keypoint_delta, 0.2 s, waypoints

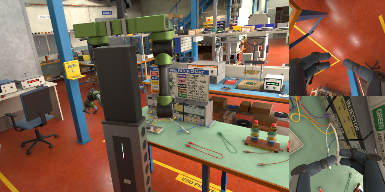R 167 627 1523, 36 84 41, 75 -52 40, 4, tips 0 -9 126, 12 12 130, -12 12 131. L -555 725 1704, -2 96 27, -100 0 -8, 27, tips 0 22 130, 12 -22 131, -12 -21 131. Base. Camera 838, -3 33 94, 100 9 0

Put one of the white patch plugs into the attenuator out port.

R481527517492494519475497525t500518486i500483489m500480487 L500500500505500500496500500t500500500i500500500m500500500 B500500500
